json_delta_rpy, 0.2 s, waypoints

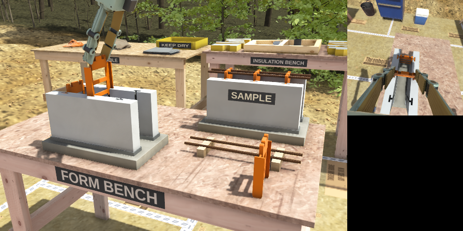R 1013 -424 1028, 45 1 -89, 1 -100 0, 74. Base. Camera 336 414 1185, 42 -84 -33, -90 -44 -3

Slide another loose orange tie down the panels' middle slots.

{"arm": {"position": {"x": -0.3, "y": 1.0, "z": -30.0}, "rotation": {"roll": 0.0, "pitch": 0.1, "yaw": 0.0}, "grip": 0.35}, "base": {"forward": 0.2, "left": 0.0, "turn_left": 0.0}}
